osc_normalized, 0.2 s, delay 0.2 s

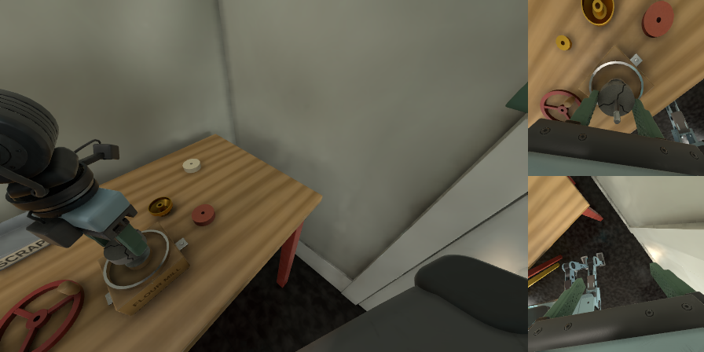R 299 -399 344, 0 0 -100, 0 -100 0, 110. L 446 149 114, -1 0 -100, -56 -83 1, 57. Base. Camera 224 -30 406, 69 -26 -68, -35 -93 0

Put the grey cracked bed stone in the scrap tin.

[0.000, 0.000, 0.000, 0.000, 0.000, 0.000, -1.00, 0.006, 0.011, 0.222, 0.000, 0.000, 0.000, 0.23, 0.000, 0.000, 0.000]
